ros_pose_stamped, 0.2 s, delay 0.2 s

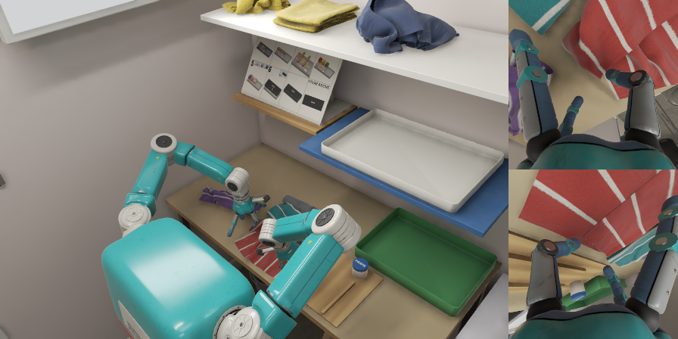R 439 -44 54, 45 -2 -89, 89 2 45, 51, tips 0 -33 123, 96 0 108, 0 32 123, -96 0 108. L 450 212 56, 11 0 -99, 4 -100 1, 51, tips 0 32 123, 92 0 112, 0 -32 123, -97 0 108. Base. Camera -256 -722 1153, 51 62 -59, 73 -68 -8
right_pose: {position: {x: 0.4390, y: -0.0435, z: 0.0538}, orientation: {x: 0.684, y: 0.692, z: 0.158, w: 0.171}}
right_gripper: {position: 0.0514}
right_thumb: {thumb_x: 0.0000, thumb_y: -0.0328, thumb_z: 0.1228}
right_index: {index_x: 0.0961, index_y: 0.0000, index_z: 0.1083}
right_middle: {middle_x: 0.0000, middle_y: 0.0320, middle_z: 0.1232}
right_ring: {ring_x: -0.0965, ring_y: 0.0000, ring_z: 0.1084}
left_pose: {position: {x: 0.4497, y: 0.2115, z: 0.0556}, orientation: {x: 0.998, y: 0.020, z: 0.055, w: 0.002}}
left_gripper: {position: 0.0511}
left_thumb: {thumb_x: 0.0000, thumb_y: 0.0323, thumb_z: 0.1230}
left_index: {index_x: 0.0924, index_y: 0.0000, index_z: 0.1119}
left_middle: {middle_x: 0.0000, middle_y: -0.0322, middle_z: 0.1233}
left_ring: {ring_x: -0.0967, ring_y: 0.0000, ring_z: 0.1082}
base: {forward: 0.0000, left: 0.0000, turn_left: 0.000}

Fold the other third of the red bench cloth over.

right_pose: {position: {x: 0.4256, y: -0.0451, z: 0.0760}, orientation: {x: 0.621, y: 0.757, z: 0.127, w: 0.159}}
right_gripper: {position: 0.0511}
right_thumb: {thumb_x: 0.0000, thumb_y: -0.0335, thumb_z: 0.1227}
right_index: {index_x: 0.0963, index_y: 0.0000, index_z: 0.1080}
right_middle: {middle_x: 0.0000, middle_y: 0.0322, middle_z: 0.1227}
right_ring: {ring_x: -0.0964, ring_y: 0.0000, ring_z: 0.1084}
left_pose: {position: {x: 0.4439, y: 0.2111, z: 0.0670}, orientation: {x: 0.998, y: 0.019, z: 0.059, w: 0.002}}
left_gripper: {position: 0.0520}
left_thumb: {thumb_x: 0.0000, thumb_y: 0.0332, thumb_z: 0.1231}
left_index: {index_x: 0.0939, index_y: 0.0000, index_z: 0.1103}
left_middle: {middle_x: 0.0000, middle_y: -0.0325, middle_z: 0.1234}
left_ring: {ring_x: -0.0967, ring_y: 0.0000, ring_z: 0.1084}
base: {forward: -0.0001, left: 0.0000, turn_left: 0.000}
